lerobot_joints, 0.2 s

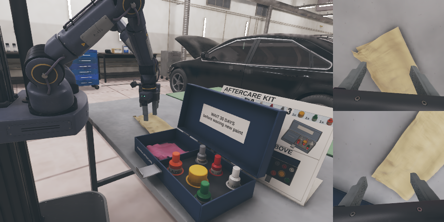R joints -2 48 14 106 -55 42 103, 452 -110 81, 5 -5 -100, 70 71 1, 79. L joints -11 56 8 90 -32 46 -75, 493 46 82, -4 -6 -100, 90 -44 -1, 80. Torso joints 571. Base. Camera 180 -953 403, 37 87 -32, 93 -37 4
{"right_j1.pos": -2.4, "right_j2.pos": 48.4, "right_j3.pos": 14.1, "right_j4.pos": 106.2, "right_j5.pos": -54.5, "right_j6.pos": 42.4, "right_j7.pos": 102.7, "right_grip.pos": 72, "left_j1.pos": -10.7, "left_j2.pos": 55.7, "left_j3.pos": 8.4, "left_j4.pos": 89.7, "left_j5.pos": -31.9, "left_j6.pos": 46.4, "left_j7.pos": -75.1, "left_grip.pos": 73, "t1.pos": 570.6, "forward.pos": 0.0, "left.pos": 0.0, "turn_left.pos": 0.0}

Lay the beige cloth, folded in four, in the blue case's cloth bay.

{"right_j1.pos": -4.2, "right_j2.pos": 49.1, "right_j3.pos": 15.7, "right_j4.pos": 107.6, "right_j5.pos": -58.9, "right_j6.pos": 42.0, "right_j7.pos": 93.1, "right_grip.pos": 72, "left_j1.pos": -8.2, "left_j2.pos": 60.3, "left_j3.pos": 14.3, "left_j4.pos": 81.2, "left_j5.pos": -33.5, "left_j6.pos": 53.4, "left_j7.pos": -91.8, "left_grip.pos": 73, "t1.pos": 570.6, "forward.pos": 0.0, "left.pos": 0.0, "turn_left.pos": 0.0}
